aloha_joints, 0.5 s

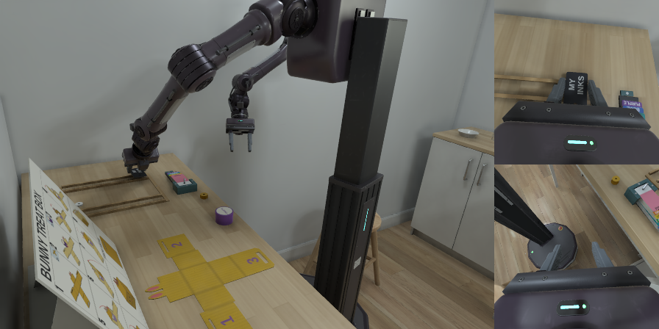R joints 72 7 -117 72 -45 31 -162, 338 85 905, -51 42 -75, 63 78 1, 59. L joints 13 65 -53 76 -8 2 -116, 513 436 857, 65 -18 -74, -27 -96 -1, 44. Torso joints 894. Base. Camera -582 1044 1379, 63 -68 -38, -72 -69 5
[0.223, 1.140, -0.917, 1.326, -0.148, 0.040, -2.024, 0.40, 1.250, 0.124, -2.039, 1.250, -0.781, 0.545, -2.834, 0.53, 0.894, 0.000, 0.000, 0.000]

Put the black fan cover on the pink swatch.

[-0.009, 1.379, -0.939, 1.707, 0.086, -0.102, -1.922, 0.29, 1.250, 0.123, -2.039, 1.248, -0.781, 0.546, -2.834, 0.53, 0.894, 0.000, 0.000, 0.000]
